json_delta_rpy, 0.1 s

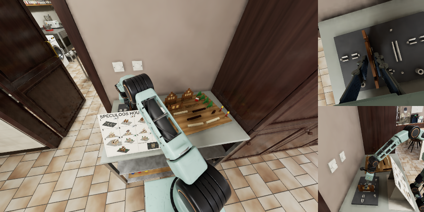R 707 268 84, 34 -1 -94, 1 -100 1, 21. Base. Camera 1 122 743, 71 -11 -70, -16 -99 0

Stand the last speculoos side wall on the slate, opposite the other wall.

{"arm": {"position": {"x": -2.1, "y": -0.2, "z": 6.4}}}
